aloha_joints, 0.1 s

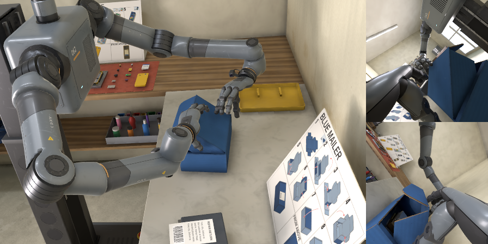R joints 25 68 -59 111 -22 26 51, 462 -50 941, 34 55 -76, -8 82 56, 96, tips 17 -13 122, 28 98 125, 6 107 125, -18 107 121. L joints 48 28 -28 56 118 -100 -100, 556 73 923, -18 -58 -80, 49 65 -58, 96, tips 17 13 122, 29 -102 125, 6 -107 124, -18 -107 121. Torso joints 688. Base. Camera 579 -1117 1686, -13 82 -55, 99 9 -10
[0.836, 0.494, -0.485, 0.981, 2.057, -1.743, -1.752, 1.00, 0.017, 0.013, 0.122, 0.029, -0.102, 0.125, 0.006, -0.107, 0.124, -0.018, -0.107, 0.121, 0.432, 1.189, -1.033, 1.942, -0.377, 0.459, 0.884, 1.00, 0.017, -0.013, 0.122, 0.028, 0.098, 0.125, 0.006, 0.107, 0.125, -0.018, 0.107, 0.121, 0.688, 0.000, 0.000, 0.000]

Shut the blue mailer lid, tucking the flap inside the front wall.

[0.822, 0.473, -0.531, 1.003, 2.057, -1.684, -1.766, 1.00, 0.017, 0.013, 0.122, 0.029, -0.106, 0.123, 0.006, -0.106, 0.125, -0.018, -0.107, 0.121, 0.413, 1.198, -1.023, 1.957, -0.374, 0.449, 0.879, 1.00, 0.017, -0.013, 0.121, 0.028, 0.096, 0.126, 0.006, 0.107, 0.125, -0.018, 0.107, 0.121, 0.688, 0.000, 0.000, 0.000]
